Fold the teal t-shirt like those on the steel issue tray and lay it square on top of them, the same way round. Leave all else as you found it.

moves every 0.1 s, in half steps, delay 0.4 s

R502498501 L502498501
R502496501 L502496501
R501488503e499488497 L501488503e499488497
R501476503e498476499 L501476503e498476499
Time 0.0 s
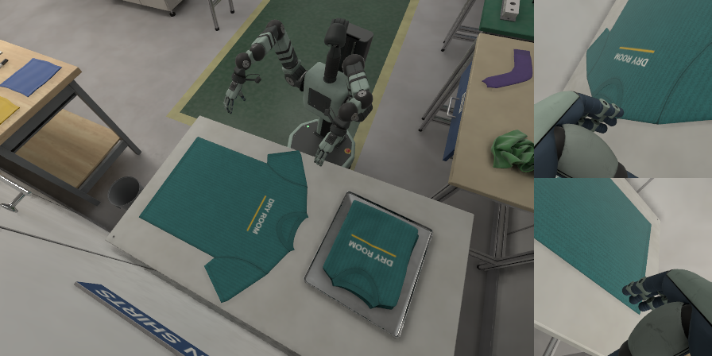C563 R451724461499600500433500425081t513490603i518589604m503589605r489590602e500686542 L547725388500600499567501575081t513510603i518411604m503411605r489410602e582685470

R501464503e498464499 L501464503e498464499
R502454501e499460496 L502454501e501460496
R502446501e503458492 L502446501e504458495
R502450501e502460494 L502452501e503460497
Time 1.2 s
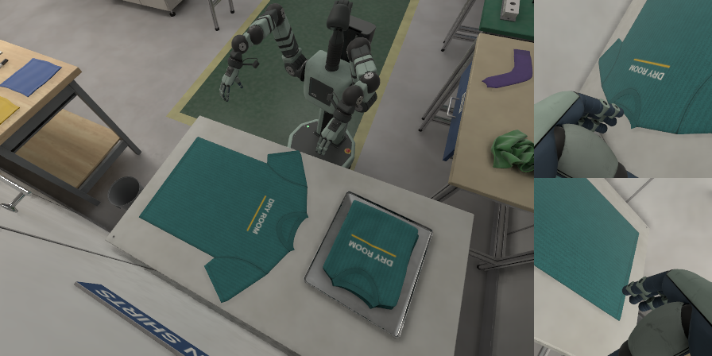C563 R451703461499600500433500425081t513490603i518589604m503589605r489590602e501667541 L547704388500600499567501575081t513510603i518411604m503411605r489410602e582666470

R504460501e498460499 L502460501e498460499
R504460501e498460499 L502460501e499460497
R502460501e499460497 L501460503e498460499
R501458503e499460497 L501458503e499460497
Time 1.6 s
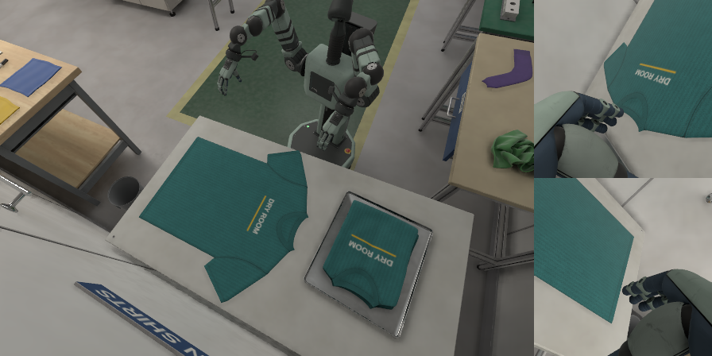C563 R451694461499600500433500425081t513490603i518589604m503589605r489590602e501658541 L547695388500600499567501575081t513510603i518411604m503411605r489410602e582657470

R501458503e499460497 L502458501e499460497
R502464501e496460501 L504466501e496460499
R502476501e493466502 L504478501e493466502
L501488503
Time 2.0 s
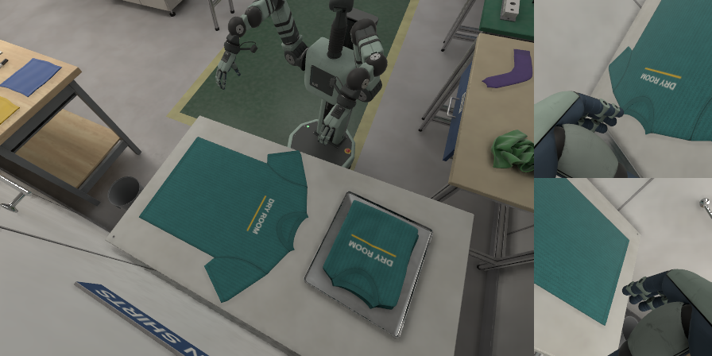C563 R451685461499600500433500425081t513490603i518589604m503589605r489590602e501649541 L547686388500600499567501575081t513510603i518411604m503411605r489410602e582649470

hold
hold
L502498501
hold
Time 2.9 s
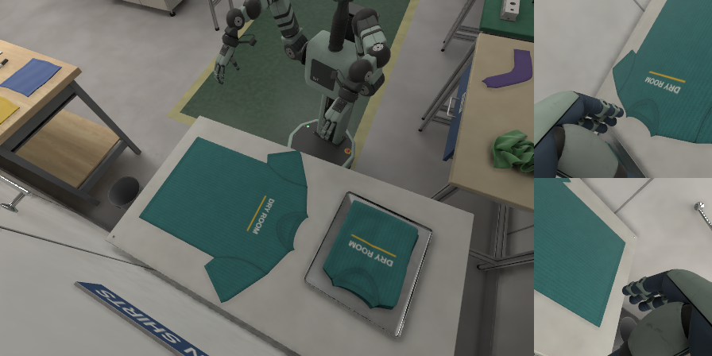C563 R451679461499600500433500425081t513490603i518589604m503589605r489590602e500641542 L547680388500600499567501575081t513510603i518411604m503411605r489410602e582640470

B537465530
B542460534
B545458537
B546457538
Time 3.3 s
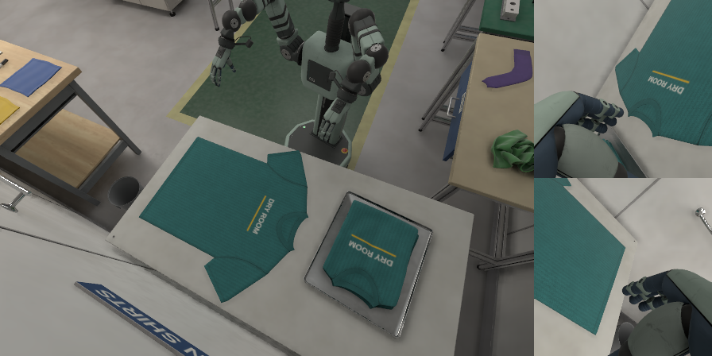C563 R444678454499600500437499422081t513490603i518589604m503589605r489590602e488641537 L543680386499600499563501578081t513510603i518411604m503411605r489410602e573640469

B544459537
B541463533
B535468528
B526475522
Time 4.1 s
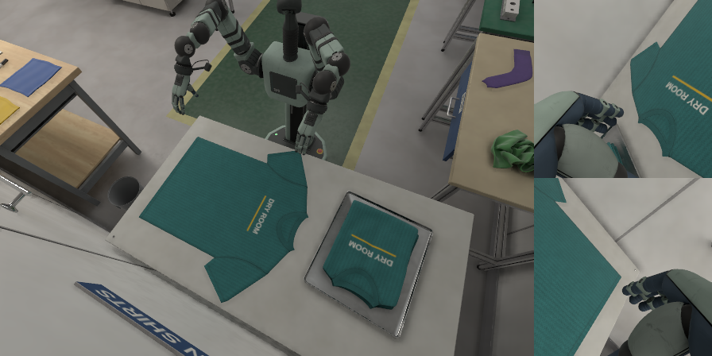C563 R411680421500600500454500411081t513490603i518589604m503589605r489590602e440641512 L522680374500600499546500589081t513510603i518411604m503410605r489410602e536640463

R502498501
hold
hold
hold
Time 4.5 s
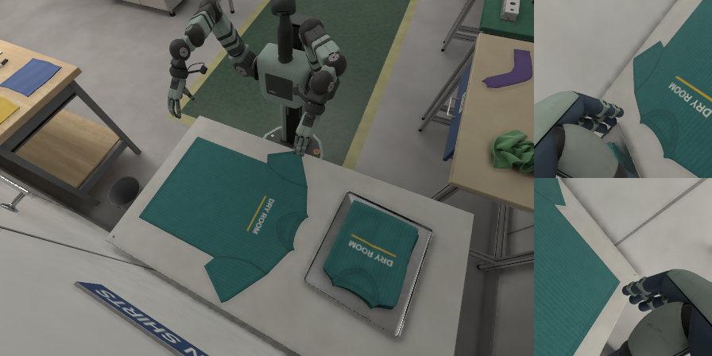C563 R411678420499600500455500411081t513490603i518589604m503589605r489590602e437641511 L522680374500600499545501589081t513510603i518411604m503411605r489410602e534640462

hold
hold
hold
hold
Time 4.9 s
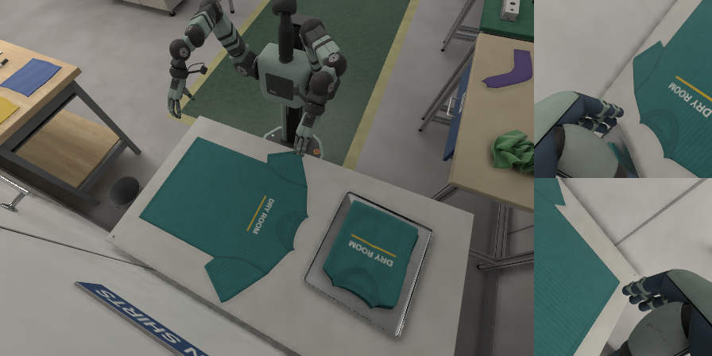C563 R410679419499600500455500411081t513490603i518589604m503589605r489590602e437641510 L521680373500600499545501589081t513510603i518411604m503411605r489410602e534640462

B505500500
B516499501
B529498502
B540498503
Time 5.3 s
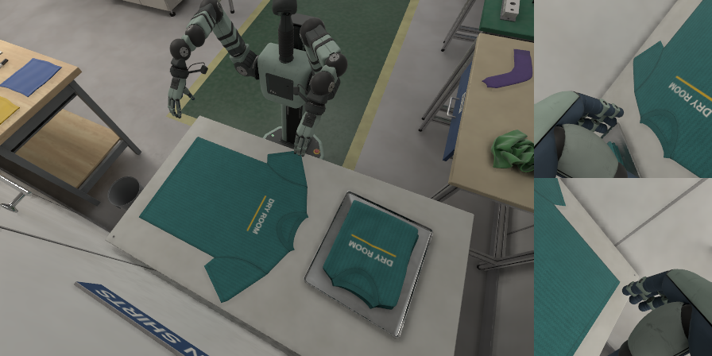C563 R410679419499600500455500411081t513490603i518589604m503589605r489590602e437641510 L522680374500600499545501589081t513510603i518411604m503411605r489410602e534640462

B546498503
B548498503
B546497503
B540498503
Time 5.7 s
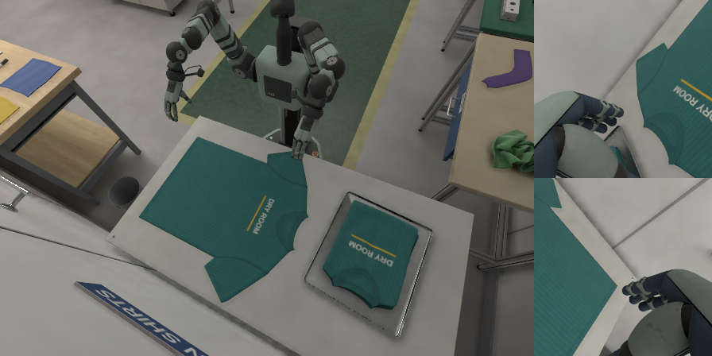C563 R405678410499600500455499411081t513490603i518589604m503589605r489590602e431641500 L517679365500600499545501589081t513510603i518411604m503411605r489410602e529640452

B530498502
B518499501
hold
hold
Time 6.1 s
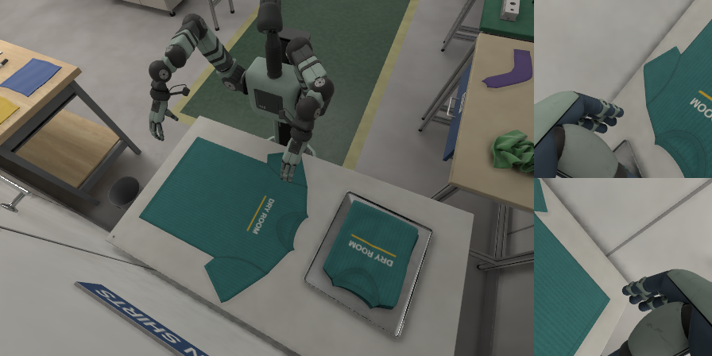C563 R396679390499600500456500410081t513490603i518589604m503589605r489590602e422641482 L508680346500600500544500590081t513510603i518411604m503411605r489410602e520640435

hold
hold
hold
hold
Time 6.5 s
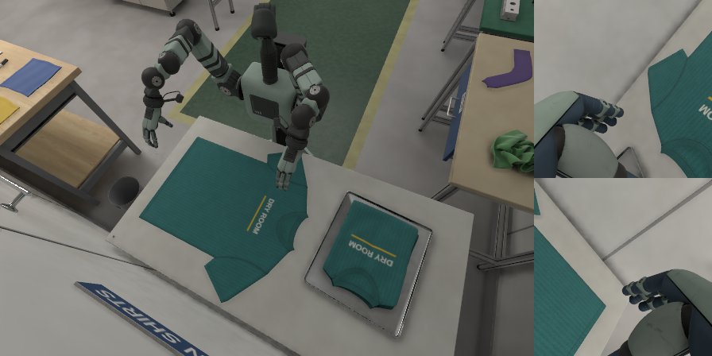C563 R394679387499600500456500410081t513490603i518589604m503589605r489590602e419641479 L506680343500600499544501590081t513510603i518411604m503411605r489410602e517640432

hold
hold
hold
hold
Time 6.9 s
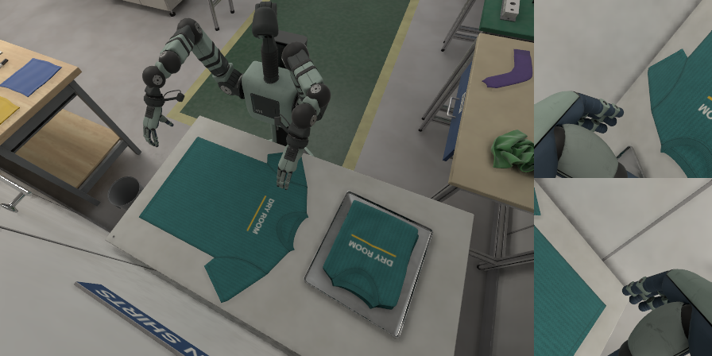C563 R394679386499600500456500410081t513490603i518589604m503589605r489590602e419641478 L506680342500600499544501590081t513510603i518411604m503411605r489410602e517640431

R497506497t500502501i500498501m500497500r500497500 L499506496t500498501i500502501m500503500r500503500
R491514495t500506501i500494501m500494500r500494500 L498514489t500494501i500506501m500506500r500506500
R482528490t500509501i500491501m500491500r500491500 L495528477t500491501i500509501m500509500r500509500
R474540483t500510500i500490500m500490500r500490500 L492540468t500490500i500510500m500510500r500510500
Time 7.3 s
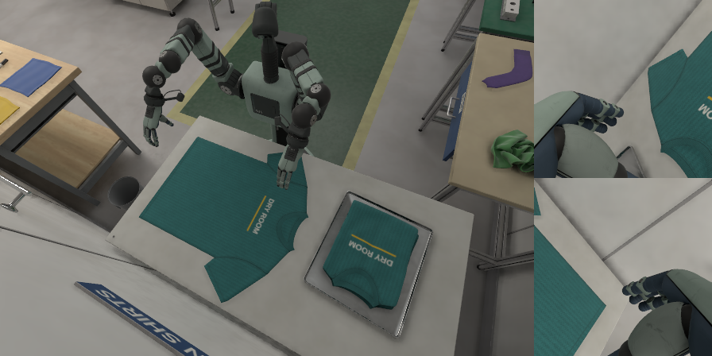C563 R394679387499600500456500410081t513490603i518589604m503589605r489590602e419641478 L506680343500600499544501590081t513510603i518411604m503411605r489410602e517640431

R470552477t500511500i500490500m500489500r500489500 L491552459t500489500i500510500m500511500r500511500
R466558475t500511500i500490500m500489500r500489500 L489556454t500489500i500510500m500511500r500511500
R464560475t500506500i500497500m500498500r500494500 L489558454t500494500i500503500m500502500r500506500
R462560476t501518498i500490499m500495499r500496500 L489560454t501482498i500510499m500505499r500504500
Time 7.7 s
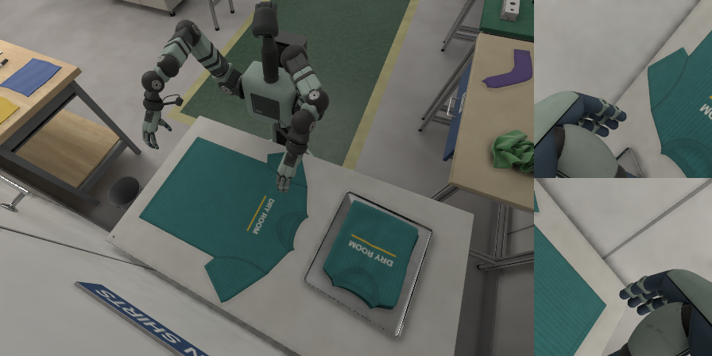C563 R390685384499600500456500410068t513499605i518579605m503580605r490580602e416642476 L505686338500600499544501590069t513501605i518421605m503420605r490419602e516641427

R462560476t500502500i500498500m500498500 L489560454t500498500i500502500m500502500
R464560477t500506500i500496500m500496500 L489558452t500494500i500504500m500504500
R464560475t499494500i500502500 L489558452t499506500i500498500r500501500
R464558475t500496500m500499500 L489560452m500501500
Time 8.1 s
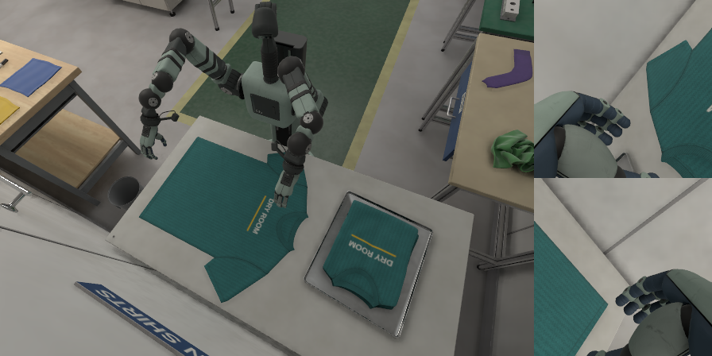C563 R382698378499600500456500410048t513511604i518570605m503572605r490571602e410647470 L502698327500600500544500590048t513489604i518430605m503428605r490429602e513645416

R462558476 L489560454500500500500t500504500
R464560477 L489558454
R464560475 L487558451
R464558475 L489558452
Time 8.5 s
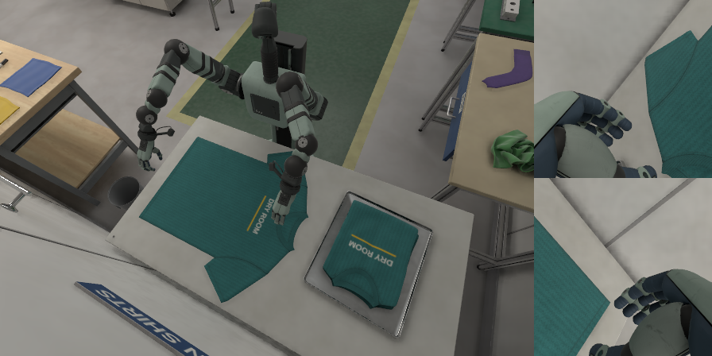C563 R374711373499600500456500410044t513512604i518568605m503569605r490570602e404653463 L499712316500600500544500590044t513488604i518432605m504431605r490431602e512651405

R462558476500502500500 L489560454
R464560477 L489558454
R466560475 L489560454
R467560478 L490560456
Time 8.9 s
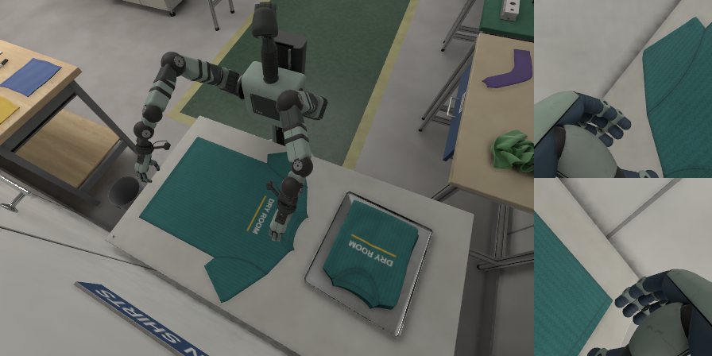C563 R365725367500600500456500410046t513510604i518569605m503569605r490570602e399661455 L496725305500600500544500590046t513490604i518431605m504431605r490431602e512660393

R471562481 L492562463
R477564486 L493564470
R486560493 L496562482
R494552498 L500554494
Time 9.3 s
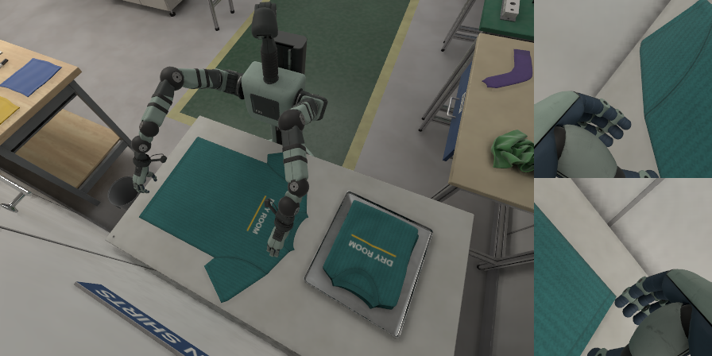C563 R357738361500600501456501410046t513510604i518569605m503569605r490570602e395671447 L493738295500600500544500590046t513490604i518431605m504431605r490431602e513671383

R499538502 L500538500
R501522503 L501522503
R501510503 L501510503
hold
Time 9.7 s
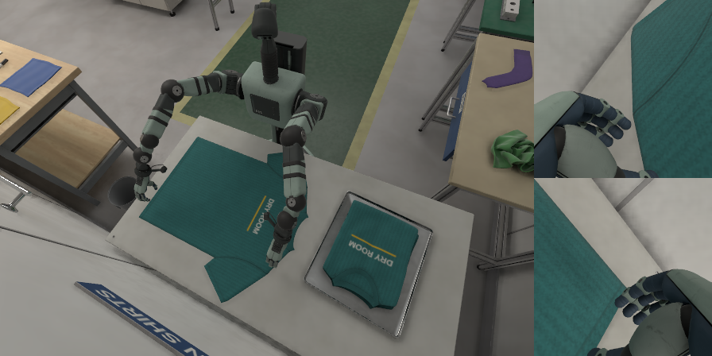C563 R353750359500600501456500410046t513510604i518569605m503569605r490570602e394678443 L492750290500600500544500590046t513490604i518431605m504431605r490431602e514679378

hold
hold
hold
hold
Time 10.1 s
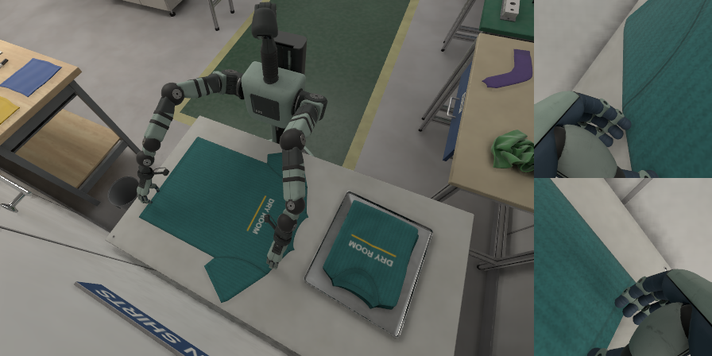C563 R353755359500600500456500410046t513510604i518569605m503569605r490570602e392681442 L492755289500600500544500590046t513490604i518431605m504431605r490431602e513683376

R505496504 L502496505
hold
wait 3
R501500503 L501502503
R501504503 L501504504
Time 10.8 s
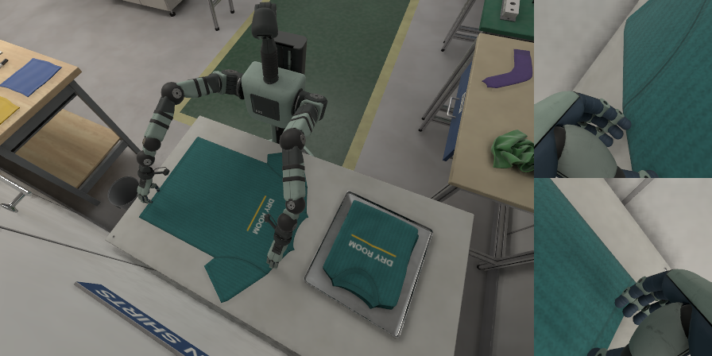C563 R354755359500600500456500410046t513510604i518569605m503569605r490570602e393681443 L492755290500600500544500590046t513490604i518431605m504431605r490431602e513682376

R503508503 L499508504
R504510501 L499512502
R504512501 L499514502
R504512501 L501512503
R503510503 L501508503
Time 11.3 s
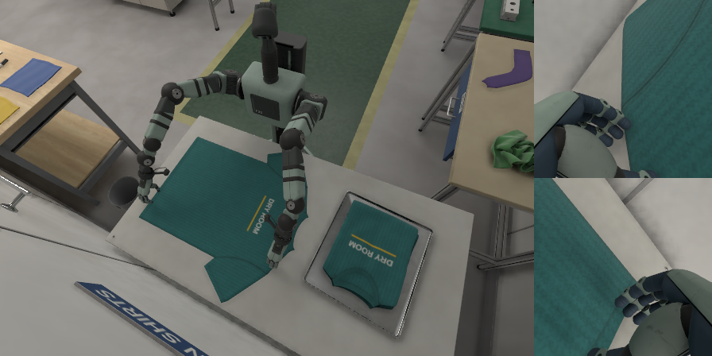C563 R354756359500600500456500410046t513510604i518569605m503569605r490570602e392681443 L492756290500600500544500590046t513490604i518431605m504431605r490431602e513683376

R503506503 L499506502
hold
L501500503
hold
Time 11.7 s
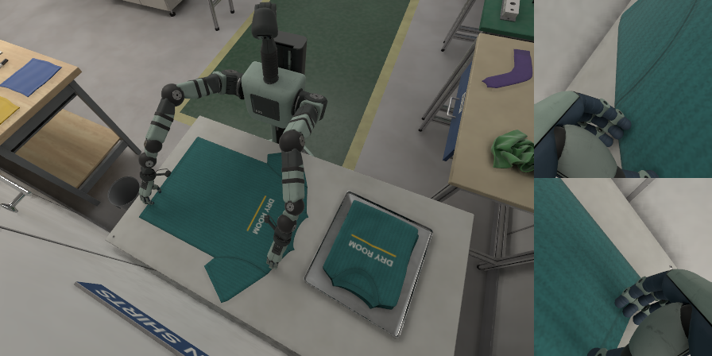C563 R354759359500600500456500410046t513510604i518569605m503569605r490570602e392683442 L492759290500600500544500590046t513490604i518431605m504431605r490431602e513684376

hold
R501502503 L501502503
R501504503 L501504503
L501504503
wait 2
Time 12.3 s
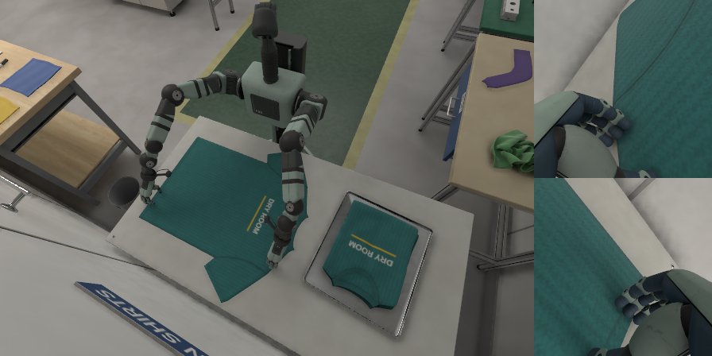C563 R354759359500600500456500410046t513510604i518569605m503569605r490570602e392683442 L491759290500600500544500590046t513490604i518431605m504431605r490431602e512685376

R502502501 Li500500501
R502504501
hold
hold
Lt500500501
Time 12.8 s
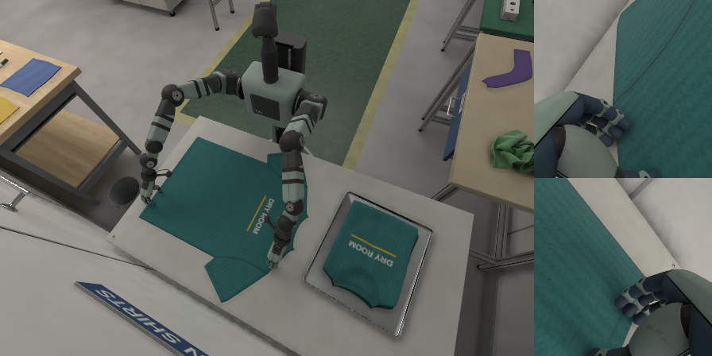C563 R354760359500600500456500410046t513510604i518569605m503569605r490570602e392683442 L491759290500600499544501590046t513490604i518431605m504432605r490431602e512685376

hold
R502500501
hold
R502500501 Li501499499
hold
Lt500500499
Li500499500
R502502501m500501501
R501504503
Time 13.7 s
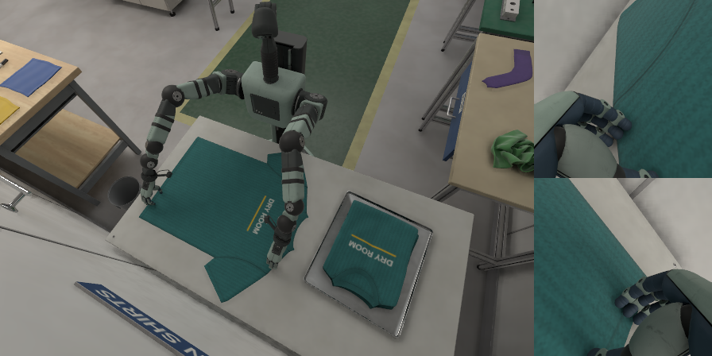C563 R354761359500600500456500410046t513510604i518569605m503568605r490570602e392684442 L491759290500600499544501590046t513490605i518431605m504432605r490431602e512685376

R501504503i500500501
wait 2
Rt500504500i500497500m500497500r500496500 Lt500496500i500503500m500503500r500503500
R501506503t500507500i500493499m500493500r500493500 L501504503t500493500i500507500m500507500r500507500
Rt500511500i500490499m500495500r500490500 Lt500489500i500510500m500510500r500510500
R501506503t500504500i500494500m500495500r500495500 L501506503t500492500i500504500m500501500r500505500
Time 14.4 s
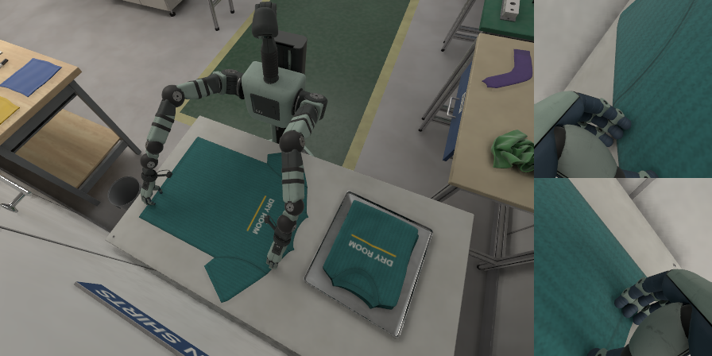C563 R354761359500600500456500410046t513510604i518568606m503568605r490570602e392684442 L491759290500600499544501590047t513490604i518431605m504431605r490431602e512685376

Rt500504500i500495500m500495500r500495500 Lt502478495i499511498m500505499r500504500
Rt500503500m500495500 Lt504466487i499519495m500509497r500504500
Rt500504500 Lt504466485i499521494m500512497
Rt500507499i500495499r500497500 Lt502481491m500509498r500506500
Rt501520494i500488497m500495498r500494500 Lt500491497i500510498m500505500r500506500
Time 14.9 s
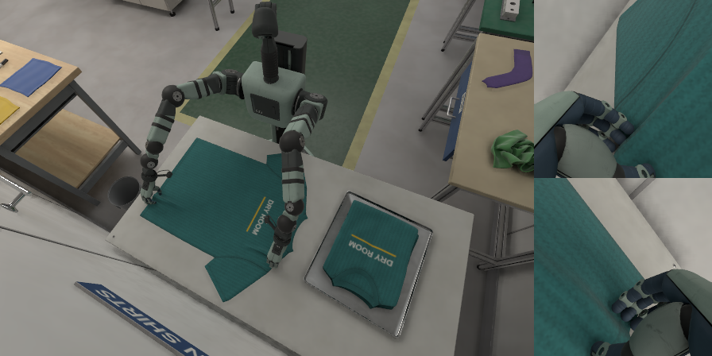C563 R354761359500600500456499410032t513517604i518560605m503562605r490561602e392684441 L491759290500600499544501590032t513483604i518439605m504439605r490439602e512685376

Rt503527490i499483495m500492497 Lt500497500i500506499m500502501r500506500
R501506503t502519493i499488496m500494498r500495500 Lt499499500i500505499r500504500
Rt500504499i500496499m500498500r500496500 Lt499501501i500504499m500502500r500504500
Rt500499501i500498500m500500501r500496500 Lt499503502i500502500m500501500
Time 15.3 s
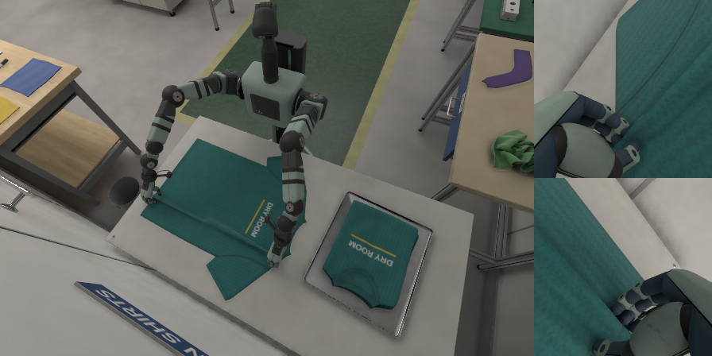C563 R354761359500600500456500410023t513521604i518556605m503557605r490557602e392684441 L491760290500600499544501590002t515462599i517448603m504447603r490445602e512685375

Rt499496502i501499501 Lt499505502i500501500
Rt499496502m500500501r500497500 Li500500501m500500501r500501500
Rt499496502i500501501 Lt499504502r500501500
Rt499496502m500500501 Li500499501
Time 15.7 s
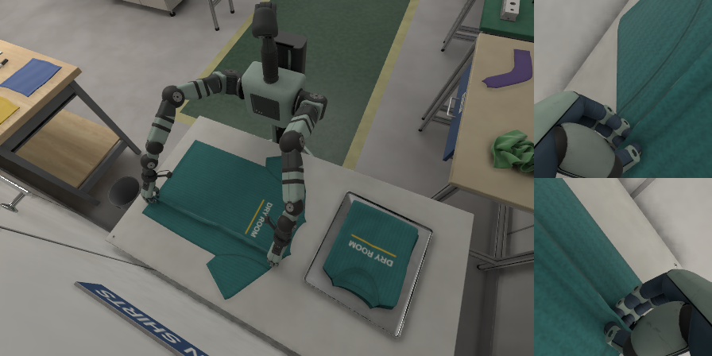C563 R354761359500600500456500410002t514535600i517548603m503552603r490551602e392684441 L491760290500600499544501590003t514464601i517449604m503448604r490451602e512685376

Rr500499500 Lt500503501r500501500
Rr500499500 Lt500502500i501500500m500501500r500502500
Rt500497501m500500501r500498500
hold
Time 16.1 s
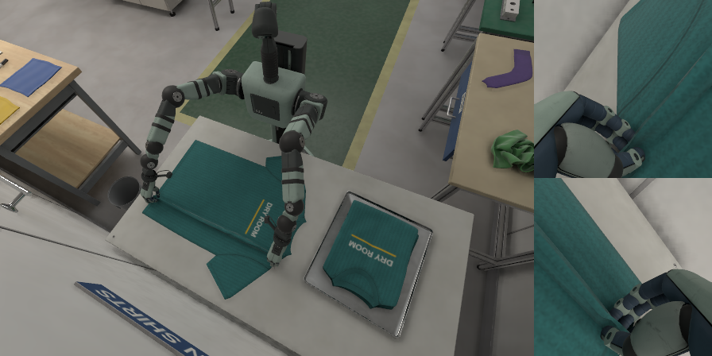C563 R354761359500600500456500410006t513531603i517548604m503551604r490547602e392684441 L491759290500600499544501590007t513469603i517450605m504448605r490452602e512685376

Rt500505499i500497500m500498500 Lt500494499i500503500m500502500
Rt502517493i500490497m500495498 Lt502482493i499510497m500505498
Rt504529485i499483492m500491496 Lt504471485i499517493m500509496
Rt504530483i499482491m500490496r500499500 Lt504470482i499519491m500510495r500501500
hold
Rt503530482i496482491r500498500 Lt504471482m501510496
Rt504530482i497480490m501491496r500498500 Lt505470482i499520491r500501500
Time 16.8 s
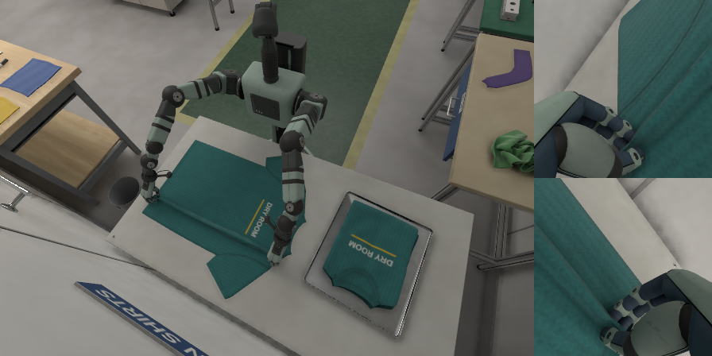C563 R354761359500600500456500410002t514532603i517546604m503549604r490545602e392684441 L491759290500600499544501590003t513466603i518452605m504450605r490454602e512685375

Rt504531482i498479490r500497500 Lm501510496r500501500
Rm502490496 Li499521490m501511495r500502500
Rt504531481i498478489 Lt505470481
Rt504532481
Rm500490495r500499499
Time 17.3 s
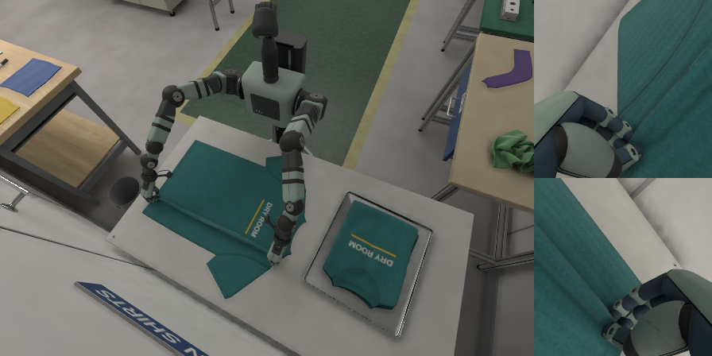C563 R354761359500600500456500410000t514534603i518546605m502546604r490543603e392684441 L491759290500600499544501590000t513464602i517452605m503451605r490455602e512685375

hold
Ri499478489r500499500
hold
R501504503 L501504504
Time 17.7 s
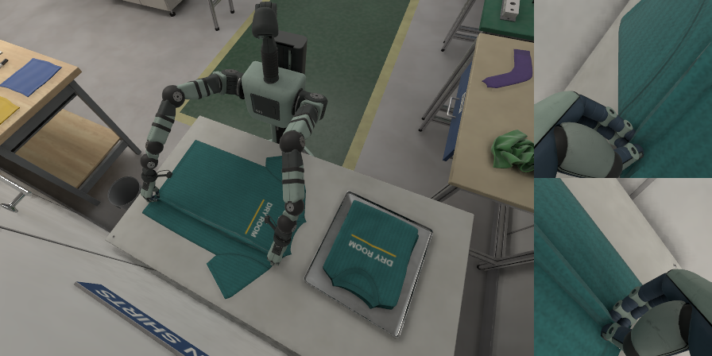C563 R354761359500600500456500410000t514533603i517546605m505545604r489541602e392684441 L492759290500600499544501590000t514464603i519452605m505452605r490457603e513685375

R501498503t504533480i499477488 L501498504
R499488504 L501488503
R499474504 L501474503
R501458503m500490495r500499500 L504458501
R503450503 L503450503
R501448503m499490495 L503448503
R499448502 L502450501
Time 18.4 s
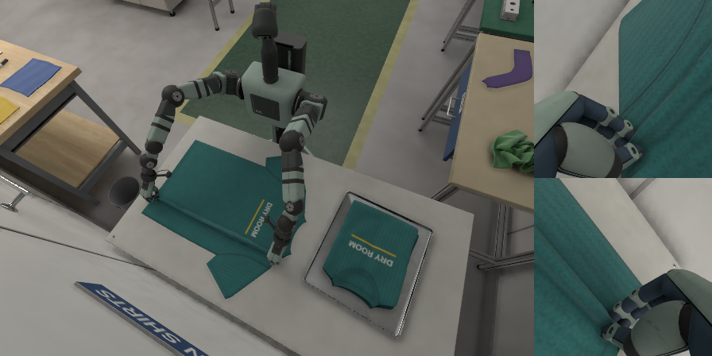C563 R354759359500600500456500410000t514533603i517546605m505545604r489541602e392683442 L491757290500600500544500590000t514464603i519452605m505452605r490457603e513683376

R499450502 L502452501
R499456504 L502456501
R501464504t505534480 L502464501
R501474503 L501476503
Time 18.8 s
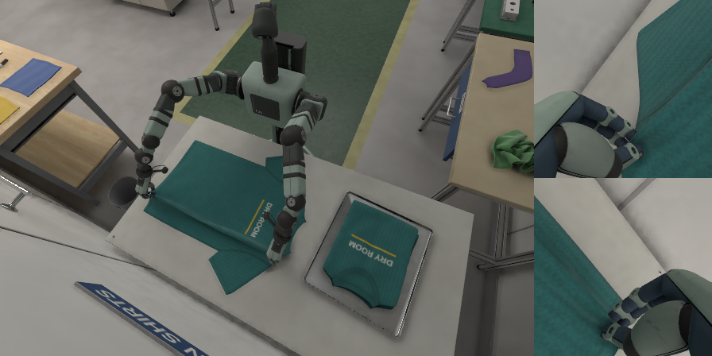C563 R354749359500600500456500410000t514533603i517546605m504545604r489540603e393679443 L492748290500600500544500590000t514464603i519452605m505452605r490457602e514679378

R502486501m502490495 L501486503
Rt505534479i499476488r500499500 L501494503
R501498503
R501498503
